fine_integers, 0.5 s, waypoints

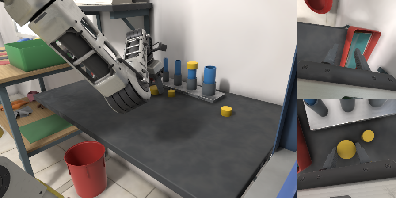R 511 -254 24, 35 -13 -93, -32 -95 0, 47. L 549 110 105, 44 -15 -88, 83 -29 47, 45. Base. Camera -212 -583 335, 82 41 -41, 43 -90 -4
51102,-25411,2421,29794,-4956,5747,4723,54890,11041,10529,22116,15766,3938,4486,0,0,0

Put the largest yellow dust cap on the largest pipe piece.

51288,-25966,14563,29786,-4965,5755,3910,54861,11069,10561,22116,15764,3942,4486,0,-4,-4
